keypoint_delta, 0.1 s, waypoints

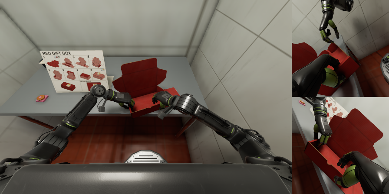R 72 502 310, -9 98 15, -53 -17 83, 32, tips 15 23 125, 24 70 125, 6 70 125, -10 41 66, -21 39 60. L -109 560 327, 18 98 2, -98 18 -13, 6, tips 16 -36 124, 23 -59 125, 6 -56 125, -10 -43 56, -22 -42 51. Base. Head 0 54. Camera 1407, 0 81 59, 100 0 0

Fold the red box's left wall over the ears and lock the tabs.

R525518522504502494500501502t500500500m500501500r500500500l500500500 L499501500506499500495501498t500493498i500503499m500502499r501501501l501502501 B500500500
